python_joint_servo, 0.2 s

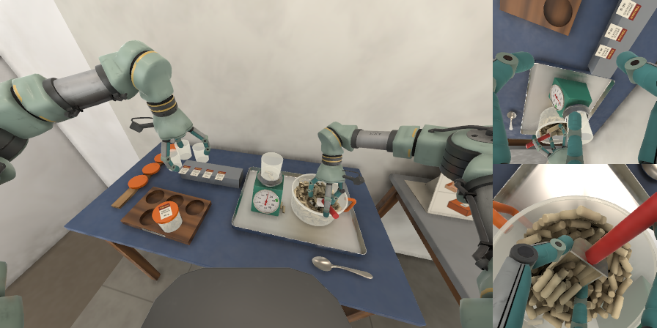R joints 101 39 -118 84 -105 108 92, 482 -300 878, -34 -11 -93, -6 99 -9, 88, tips 0 -11 147, 67 40 145, -53 42 145. L joints 108 40 -87 102 -118 114 62, 514 180 1069, 16 -7 -98, 80 60 9, 96, tips 0 56 146, 48 -28 146, -49 -28 146. Torso joints 325. Base. Head 0 40. Camera 112 0 1369, 76 0 -65, 0 -100 0
right.servo_j([1.756, 0.678, -2.061, 1.461, -1.839, 1.888, 1.613])
right.gripper.move(0.088)
right.move_thumb(0.000, -0.011, 0.147)
right.move_index(0.067, 0.040, 0.145)
right.move_middle(-0.053, 0.042, 0.145)
left.servo_j([1.882, 0.695, -1.521, 1.777, -2.055, 1.990, 1.084])
left.gripper.move(0.096)
left.move_thumb(0.000, 0.056, 0.146)
left.move_index(0.048, -0.028, 0.146)
left.move_middle(-0.049, -0.028, 0.146)
torso.move(0.325)
base.move(0.000, 0.000, 0.000)
head.move(0.000, 0.699)

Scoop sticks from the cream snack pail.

right.servo_j([1.809, 0.760, -2.021, 1.656, -1.923, 1.813, 1.796])
right.gripper.move(0.074)
right.move_thumb(0.000, 0.012, 0.133)
right.move_index(0.066, 0.031, 0.146)
right.move_middle(-0.048, 0.021, 0.147)
left.gripper.move(0.097)
left.move_thumb(0.000, 0.057, 0.146)
head.move(0.001, 0.699)
